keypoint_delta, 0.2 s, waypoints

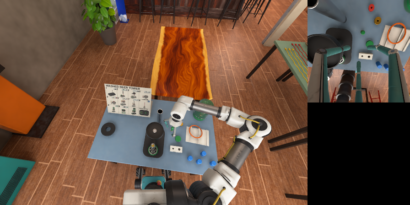R 136 918 331, -1 100 0, 85 0 -53, 64, tips 0 -39 199, 33 19 199, -33 19 199. Base. Camera 1113, 0 85 53, 100 0 0

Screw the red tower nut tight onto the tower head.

R520530539486500481514500523t500500500i500500500m500500500 B500499500
